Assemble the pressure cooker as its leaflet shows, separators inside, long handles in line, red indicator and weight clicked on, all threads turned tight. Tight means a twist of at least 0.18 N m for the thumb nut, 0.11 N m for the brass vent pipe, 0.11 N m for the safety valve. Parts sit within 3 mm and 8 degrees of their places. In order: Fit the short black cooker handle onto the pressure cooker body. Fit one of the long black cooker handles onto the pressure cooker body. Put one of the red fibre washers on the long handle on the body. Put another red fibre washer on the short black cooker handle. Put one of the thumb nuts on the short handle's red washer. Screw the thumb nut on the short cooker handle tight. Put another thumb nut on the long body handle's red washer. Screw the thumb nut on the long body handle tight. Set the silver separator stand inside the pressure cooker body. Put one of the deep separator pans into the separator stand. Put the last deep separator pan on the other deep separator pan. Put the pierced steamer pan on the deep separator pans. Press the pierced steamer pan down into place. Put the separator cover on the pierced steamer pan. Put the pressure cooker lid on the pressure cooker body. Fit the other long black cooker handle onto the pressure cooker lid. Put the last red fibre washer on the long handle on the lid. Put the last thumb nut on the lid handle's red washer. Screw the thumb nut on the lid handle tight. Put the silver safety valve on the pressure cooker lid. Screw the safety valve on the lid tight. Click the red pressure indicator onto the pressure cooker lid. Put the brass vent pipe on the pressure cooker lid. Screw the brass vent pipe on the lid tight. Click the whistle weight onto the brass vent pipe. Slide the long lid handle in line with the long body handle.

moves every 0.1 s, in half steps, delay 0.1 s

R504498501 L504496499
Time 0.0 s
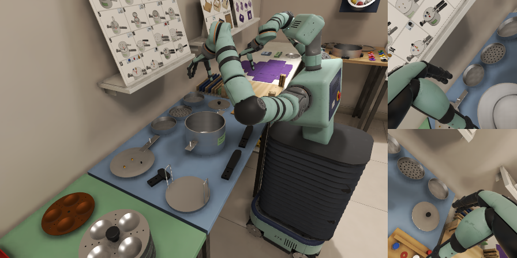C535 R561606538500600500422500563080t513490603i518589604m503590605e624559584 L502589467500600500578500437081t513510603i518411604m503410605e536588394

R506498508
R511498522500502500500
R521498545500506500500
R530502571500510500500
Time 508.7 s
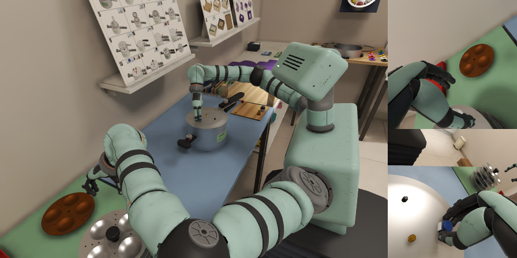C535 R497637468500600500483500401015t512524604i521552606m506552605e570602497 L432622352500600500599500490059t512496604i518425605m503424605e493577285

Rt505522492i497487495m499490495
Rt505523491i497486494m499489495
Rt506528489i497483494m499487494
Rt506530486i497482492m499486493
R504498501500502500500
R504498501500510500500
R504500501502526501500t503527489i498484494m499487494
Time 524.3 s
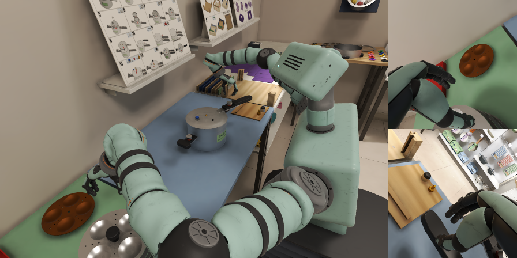C535 R545639534499600499597500477030t513518604i520560605m505560605e581582496 L432622353500600500599500490059t512496604i518425605m503424605e493577285

R562526577502426501500
R562528577504428501500
R560530577504428501500
R558534576502428501500
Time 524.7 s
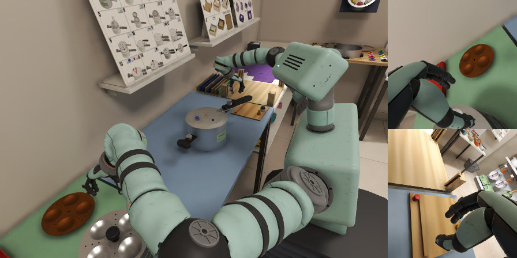C535 R558646551500600499595500532030t513518604i520560605m505560605e595583500 L432622353500600500599500490059t512496604i518425605m503424605e493577285

R554536569502432501500
R548536559504440501500
R534528543503456503500
R520518524501472502500
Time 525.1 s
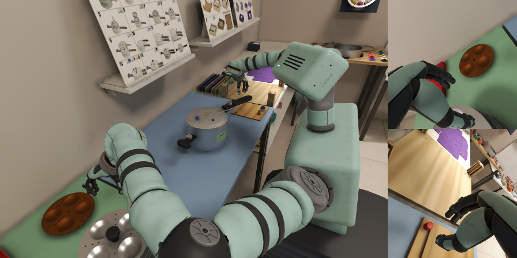C535 R568654566501600499570500572030t513518604i520560605m505561605e607587502 L432621353500600500599500490059t512496604i518425605m503424605e493577285

R508506508502486501500
hold
hold
hold
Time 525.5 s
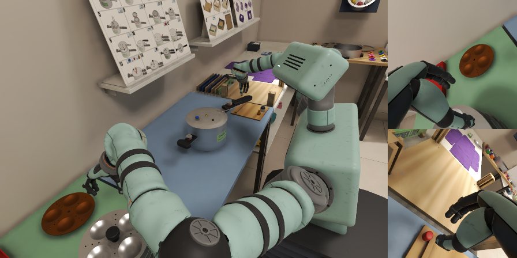C535 R570656568500600500563500578030t513518604i520560605m505561605e609588502 L432622353500600500599500490059t512496604i518425605m503424605e493577285

hold
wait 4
R501518496
R499538496
R499542496
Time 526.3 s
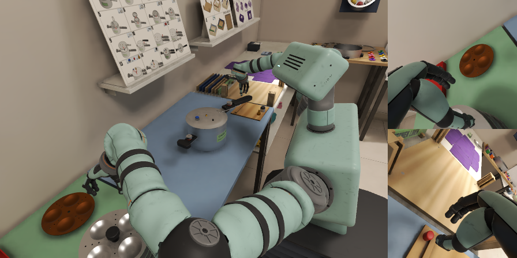C535 R570660567500600500563500578030t513518604i520560605m505560605e608590503 L432621353500600500599500490059t512496604i518425605m503424605e493577285

R501538496
R501528496
R501516498
R502510499
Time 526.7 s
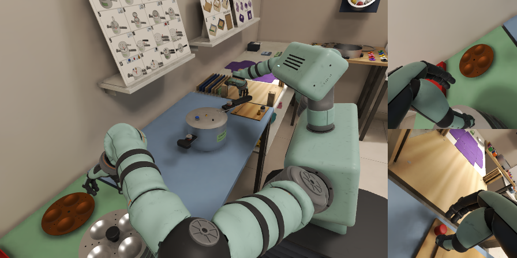C535 R569668567500600500563500578030t513518604i520560605m505560605e606592504 L432622353500600500599500490059t512496604i518425605m503424605e493577285

R502510499
hold
hold
Rt500502500i500498500m500497500
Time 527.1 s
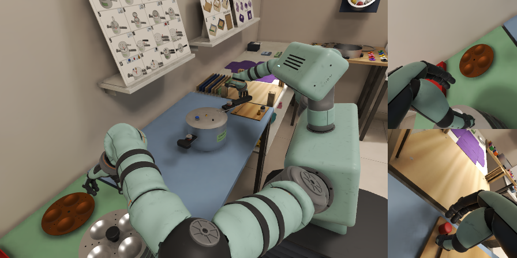C535 R569670567500600500563500578030t513518604i520560605m505560605e606593504 L432622353500600500599500490059t512496604i518425605m503424605e493577285

R501496496t500504500i500495500m500495500
Rm500495500
Rt500504500i500495500m500495500
Rt500504500i500495500m500495500
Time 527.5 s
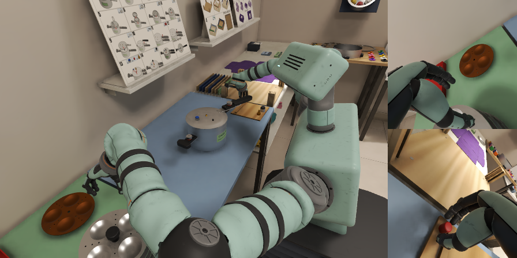C535 R569670567500600500563500578022t513521604i520556605m505556605e606593504 L432622353500600500599500490059t512496604i518425605m503424605e493577285

Rt500504500i500495500m500495500
Rt500504500i500495500m500495500
Rt500504500i500495500m500500499
Rt500504500i500495500m500501499
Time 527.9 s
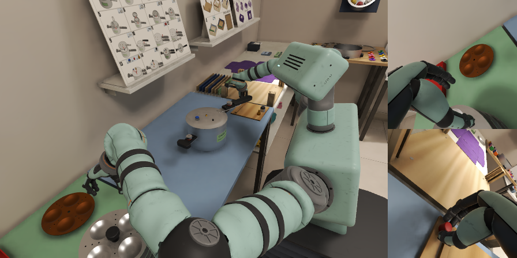C535 R569670567500600500563500578012t513526604i520550605m506552606e606593504 L432621353500600500599500490059t512496604i518425605m503424605e493577285

Rt500502500i500495500
Rt500503499i499498499m500497499
Rt501507498i499497498m500494499
Rt501509497i498497498m500493499
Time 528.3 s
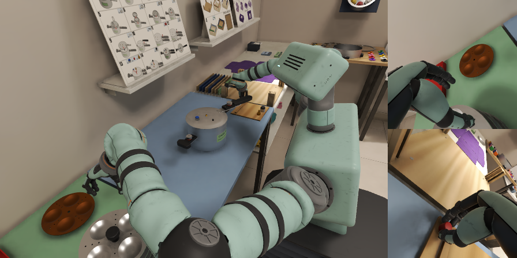C535 R569670567500600500563500578011t513526604i520548606m506552605e606593504 L432622353500600500599500490059t512496604i518425605m503424605e493577285

R502490499i499496498m500495499
R501482498i499495498
R501470498
R502460499t501506499i499496499m499497499
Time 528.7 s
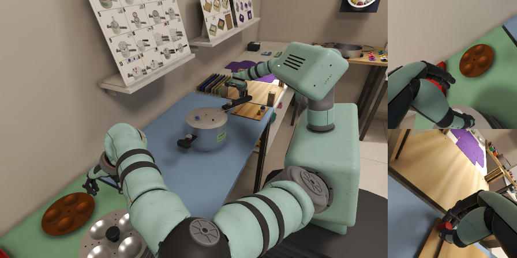C535 R569667567500600500563500578009t513528604i520549605m506550605e607592503 L432622353500600500599500490059t512496604i518425605m503424605e493577285

R502458499
R501462498
R501476498
R502490499
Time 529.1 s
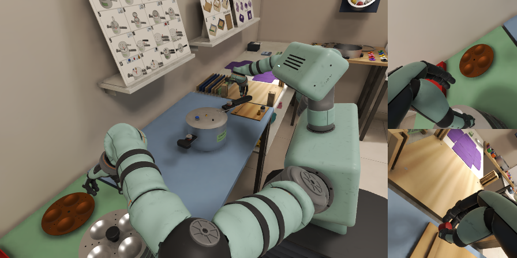C535 R569660567500600500563500578009t513527604i520549605m505549605e608589503 L432621353500600500599500490059t512496604i518425605m503424605e493577285

hold
hold
R495486486
R488474474
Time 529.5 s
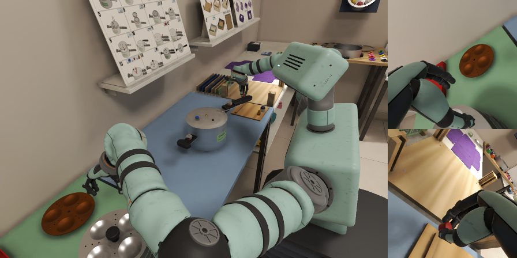C535 R569659566500600500563500578009t513527604i520549605m505549605e609589502 L432622353500600500599500490059t512496604i518425605m503424605e493577285

R479462457500502500500
R469450440
R462446427t500508498
R459446422500502500500t500509497i499495498m500497498
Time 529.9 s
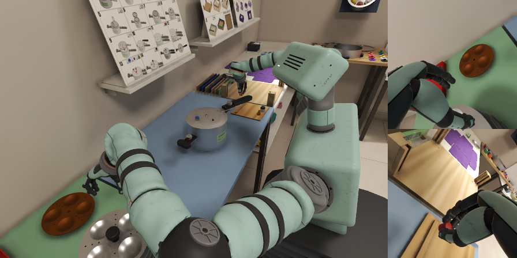C535 R562649554500600500564500577009t513528604i520549605m505549605e611584501 L432621353500600500599500490059t512496604i518425605m503424605e493577285

R458448420t500510497i499494498m500496498
R458450420498502499500
R458452420t501509497
R456454417498502499500
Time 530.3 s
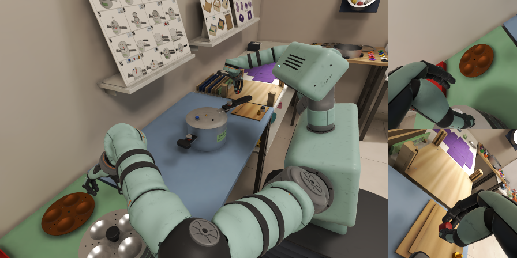C535 R553639537499600501565500576008t512528604i520548605m505549605e608578499 L432622353500600500599500490059t512496604i518425605m503424605e493577285

R456456417
R454456417498502499500
R455458415
R455462415498502499500
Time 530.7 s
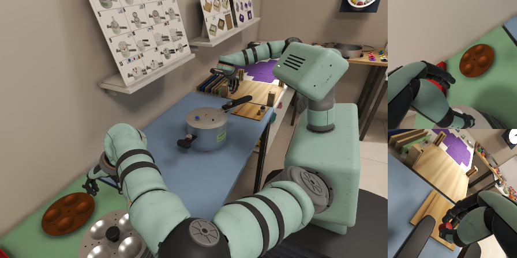C535 R543630519499600501566500575008t512528604i520548605m505549605e601571496 L432622353500600500599500490059t512496604i518425605m503424605e493577285

R455464415498502499500
R455466415498502499500
R454468413498502499500
R454472413498502499500
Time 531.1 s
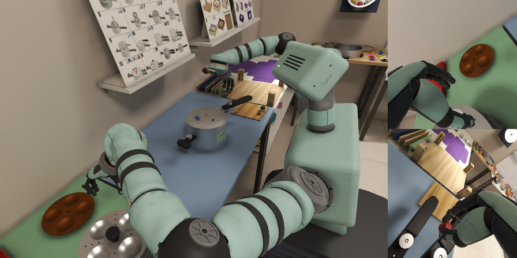C535 R532623500499600501567500574008t512528604i520548605m505549605e589565490 L432622353500600500599500490059t512496604i518425605m503424605e493577285

R452478412498502499500
R452484410
R452494410498502499500
R454504413
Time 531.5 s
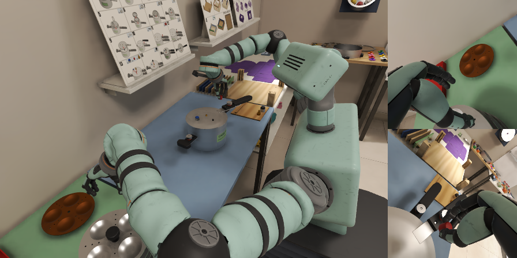C535 R520620478500600500568500573008t512528604i520548605m505549605e575562482 L432622353500600500599500490059t512496604i518425605m503424605e493577285

R459522422
R468534437499502502500
R480534459
R491526481
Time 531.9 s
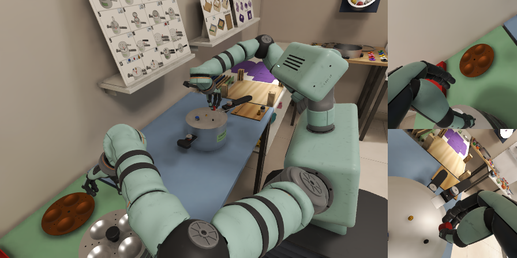C535 R514626467500600501569500573008t512528604i520548605m505549605e564566477 L432622352500600500599500490059t512496604i518425605m503424605e493577285

R500512494t501507498i499496499
R502502499t501506498m500497499
hold
hold
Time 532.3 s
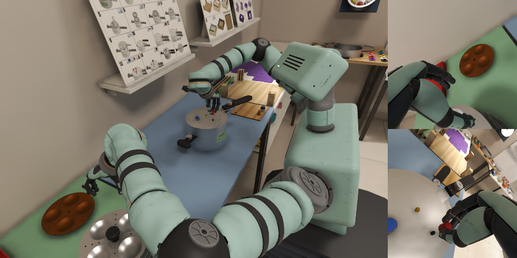C535 R513628466500600500569500573009t513527604i520548606m505549605e562567477 L432622353500600500599500490059t512496604i518425605m503424605e493577285

hold
hold
R505498504
hold
hold
